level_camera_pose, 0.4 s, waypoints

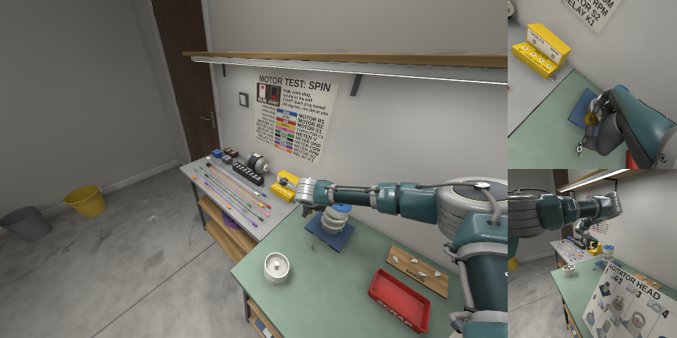R 229 555 473, 1 100 0, 70 -1 72, 13, tips 18 27 107, 17 66 109, 6 45 63, -10 42 56, -22 42 51. Base. Head 0 35. Camera 709, 0 58 82, 100 0 0
R557639368501600500570499572013t500500500i500500500m500500500r500500500l500500500 B500500500 E500500

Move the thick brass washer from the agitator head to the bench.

R547662366501600500570499571000t499503498i501493497r499499501
